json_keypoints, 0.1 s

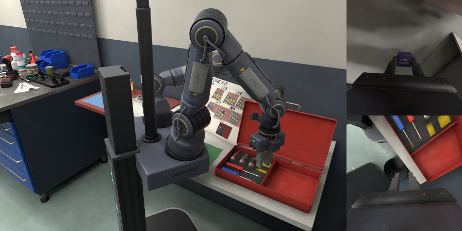R 252 -389 182, 1 0 -100, 100 -2 1, 24. L 565 -101 67, 0 0 -100, -66 75 0, 39. Base. Camera -328 -930 741, 36 82 -45, 91 -41 -2
{"right": {"points": [251.3, -389.3, 302.0, 230.1, -388.7, 181.9, 273.8, -389.7, 182.1]}, "left": {"points": [564.3, -101.1, 187.5, 545.2, -78.8, 67.5, 584.1, -122.8, 67.5]}, "base": [0.0, 0.0, 0.000]}

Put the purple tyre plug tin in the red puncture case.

{"left": {"points": [565.4, -100.1, 240.6, 557.2, -93.1, 120.7, 572.0, -106.6, 120.6]}}
